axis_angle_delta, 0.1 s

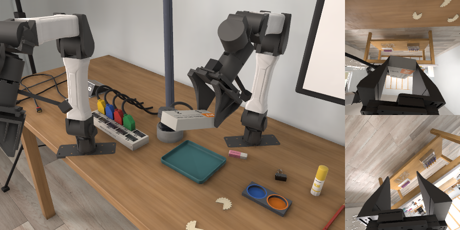R 360 -388 228, 44 -26 -86, 89 28 37, 68. L 320 62 258, 39 -59 -71, 89 45 11, 60. Camera 925 -101 618, -86 10 -49, 11 99 1

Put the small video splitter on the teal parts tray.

right gripper: 6.8
left position: -3.2 2.6 -1.8; rotation: 0.40 0.20 -0.89 7.9; gripper: 5.0
